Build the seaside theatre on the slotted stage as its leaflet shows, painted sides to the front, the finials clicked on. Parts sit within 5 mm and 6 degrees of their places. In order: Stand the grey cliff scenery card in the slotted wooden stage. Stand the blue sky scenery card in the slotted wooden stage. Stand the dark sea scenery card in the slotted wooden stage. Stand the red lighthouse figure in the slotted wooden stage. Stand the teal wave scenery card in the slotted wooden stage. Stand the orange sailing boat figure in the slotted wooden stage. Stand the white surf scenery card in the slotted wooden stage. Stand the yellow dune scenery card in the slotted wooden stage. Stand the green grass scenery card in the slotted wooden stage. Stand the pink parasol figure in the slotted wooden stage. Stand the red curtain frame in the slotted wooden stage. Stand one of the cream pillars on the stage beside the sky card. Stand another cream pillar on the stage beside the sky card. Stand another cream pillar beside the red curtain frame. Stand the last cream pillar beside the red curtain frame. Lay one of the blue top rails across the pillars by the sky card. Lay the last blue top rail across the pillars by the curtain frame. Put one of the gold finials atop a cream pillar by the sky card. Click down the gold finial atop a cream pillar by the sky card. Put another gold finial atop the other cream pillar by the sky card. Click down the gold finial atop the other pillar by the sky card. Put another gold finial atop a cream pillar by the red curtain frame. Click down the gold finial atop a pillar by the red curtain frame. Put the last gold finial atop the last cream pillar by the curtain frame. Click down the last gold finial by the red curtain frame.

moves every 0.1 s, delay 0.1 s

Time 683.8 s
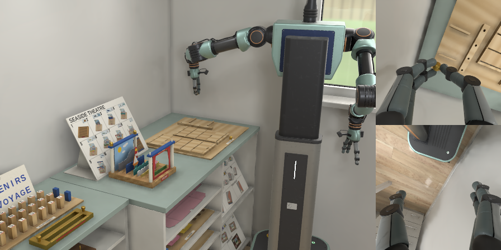C519 R709723784500600500495500600126t500425646i512574647m488574647e693627716 L518673918511599498481501402006t500511645i512488647m488489646e518600841

L504488498
L502495499500501499500
hold
hold
hold
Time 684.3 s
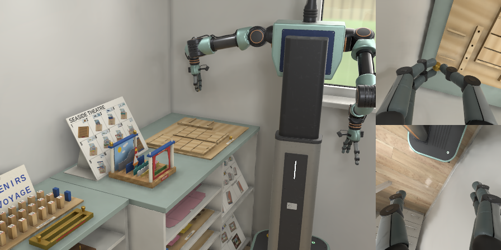C519 R709723784500600500495500600126t500425646i512574647m488574647e693627715 L519670918513599498478501403006t500511645i512488647m488489646e517597841

hold
B499500502
B498500507
B496501516
B494501525
B492502534
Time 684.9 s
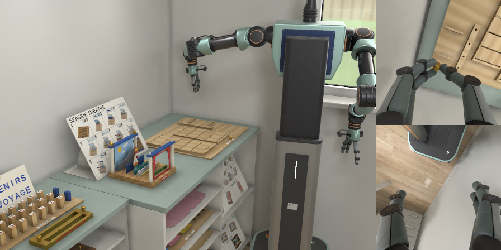C519 R709723785500600500491500600126t500425646i512574647m488574647e695627716 L513670912513599498482501402006t500511645i512488647m488489646e514597835

B490502542
B488502550
B486502556
B485503564
B484503568
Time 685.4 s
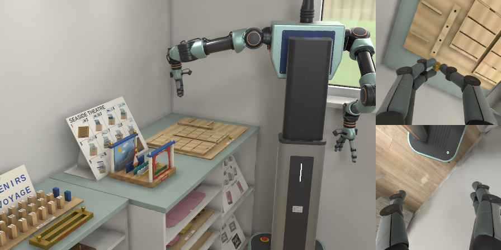C519 R703723792500600500472500596126t500425646i512574647m488574647e703627721 L488670880513599501500501400006t500511645i512488647m488489646e503597804

B482502575
B481502578
B480503583
B480503584
B479503587
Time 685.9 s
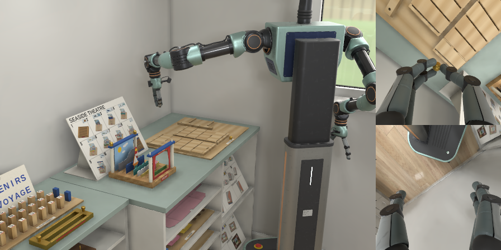C519 R694723799500600500446500584126t500425646i512574647m488574647e714627732 L462670823512599505529501404006t500511645i512488647m488489646e498597755

B479503586
B479503586
B480503585
B480503584
B481503580
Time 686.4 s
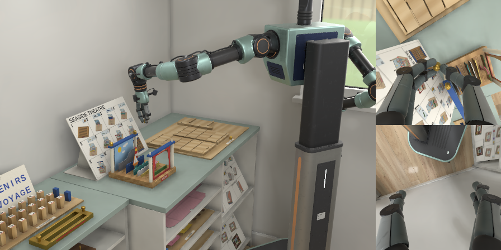C519 R682723804500600500423500564126t500425646i512574647m488574647e721627746 L454670756510599508557501418006t500511645i512488647m488489646e508597702

B482502576
B483502571
B484502566
B486503558
L501499501499500500500 B487502553
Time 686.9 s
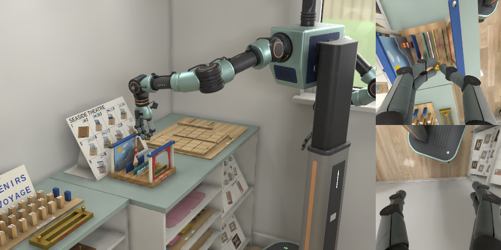C519 R671723805500600500410500543126t500425646i512574647m488574647e724627759 L463670702508599510575501434006t500511645i512488647m488489646e529597663

B490502544
B492501536
B493501529
B495501519
B498501510
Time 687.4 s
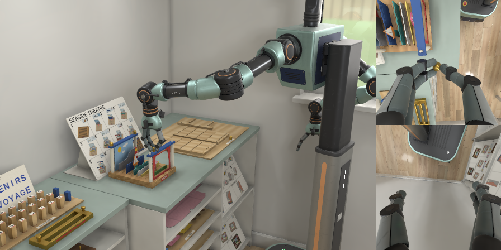C519 R666723805500600500405500531126t500425646i512574647m488574647e724627766 L472670677507599511583501444006t500511645i512488647m488489646e542597646

hold
hold
hold
hold
hold
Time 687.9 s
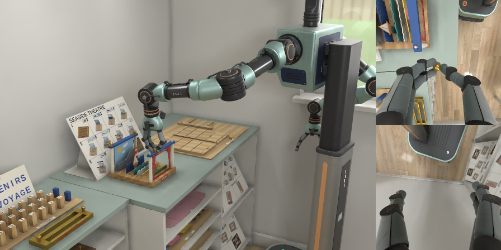C519 R665723805500600500405500531126t500425646i512574647m488574647e723627766 L472670676507599511583500444006t500511645i512488647m488489646e543597646

Li500509496
hold
hold
L499498504500503501500
L498498508500506501500
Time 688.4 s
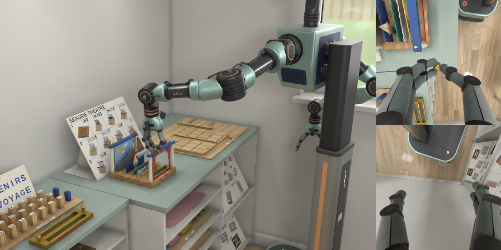C519 R665723805500600500405500531126t500425646i512574647m488574647e723627766 L472670676506599511582501443005t500511645i512489646m488490646e543598646

L497497512499510502500
L496497514499514503500
L495497515499516504500
L495497515499517504500
L495497514499517504500
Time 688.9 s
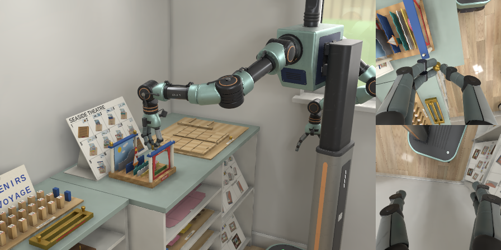C519 R665723805500600500405500531126t500425646i512574647m488574647e723627766 L469669683504600508566504425005t500511645i512489646m488490646e542606651

L495497514499518504500
L496497514499518504500
L496496514499516504500
L496497513499513504500
L497497511499510503500
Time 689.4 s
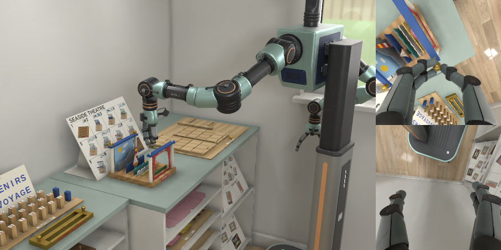C519 R665723805500600500405500531126t500425646i512574647m488574647e723627766 L466668689499600506541506409005t500511645i512489646m488490646e540612656

L498498507
L500498504500502501500
L501499501500501500500
hold
hold
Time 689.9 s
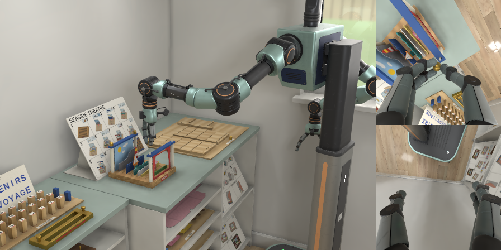C519 R665723805500600500405500531126t500425646i512574647m488574647e723627766 L465668691498600506536506407005t500511645i512489646m488490646e540613657

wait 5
L502500499
L502501499499500501500
L502502499
L502502499
L501503499
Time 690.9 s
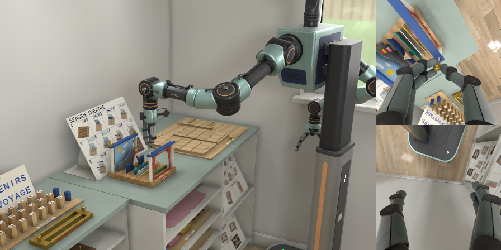C519 R665723805500600500405500531126t500425646i512574647m488574647e723627766 L466669690497600505536505407005t500511645i512489646m488490646e540613656

L501504500i500507497
L501505501
L501505501
L501505501
L502504501
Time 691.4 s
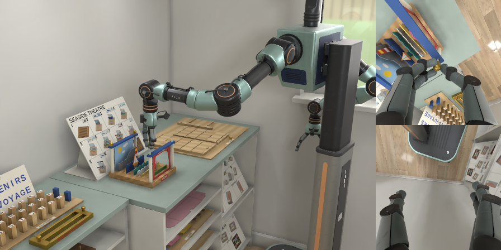C519 R665723805500600500405500531126t500425646i512574647m488574647e723627766 L466672690497600505536505407005t500511645i512489646m488490646e541615657

L502504501
L501505500
L501505500
L501504500
L501505501
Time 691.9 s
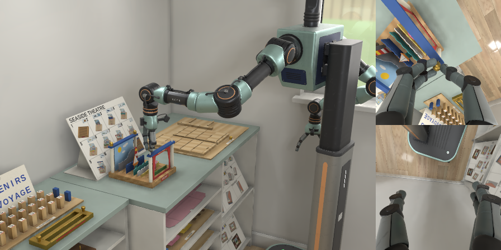C519 R665723805500600500405500531126t500425646i512574647m488574647e723627766 L466675690497600505536506407005t500511645i512489646m488490646e541617658

L501505501
L501504501
L501504500
L501504500
hold
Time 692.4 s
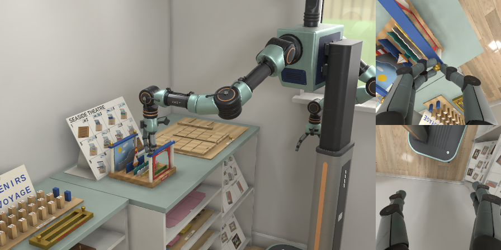C519 R665723805500600500405500531126t500425646i512574647m488574647e723627766 L466678690497600505536506407005t500511645i512489646m488490646e541618659

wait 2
Lt500495498i500505498m500503499
L501498501t500499500i500502500m500501500
L501496501t500501500i500499500m500499500
L501494500t500502500i500498500m500498500
L501492500i500498500m500498500
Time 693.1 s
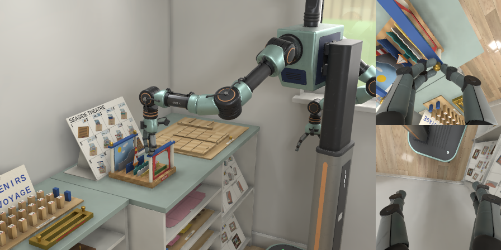C519 R665723805500600500405500531126t500425646i512574647m488574647e723627766 L466678690497600505536505407008t500513646i512487646m488489646e541618659

L501491500t500501500
L501494501m500499500
hold
hold
hold
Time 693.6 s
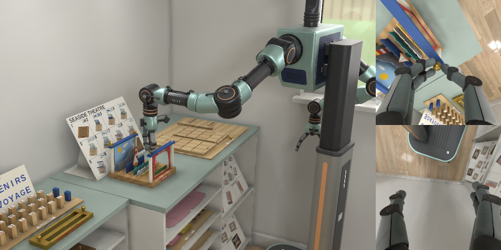C519 R665723805500600500405500531126t500425646i512574647m488574647e723627766 L466676690497600505536505407011t500514645i512486646m488487646e541617658

Lt500499500
Lt500487495i500509497m500509497
L501498501t500497500i500503500m500503500
Lt500493497i500506498m500505498
Lt500485493i500513495m500512495
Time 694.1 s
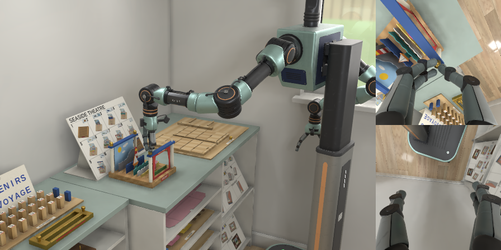C519 R665723805500600500405500531126t500425646i512574647m488574647e723627766 L466675690497600505536505407000t500508644i512490645m488491645e541617658

Lt500499500i500501500m500501500
L501500500t500494497i500506498m500506498
L501502500t500508504i500496503m500496503
L501504500i500496502
L502505501t500508504m500495503
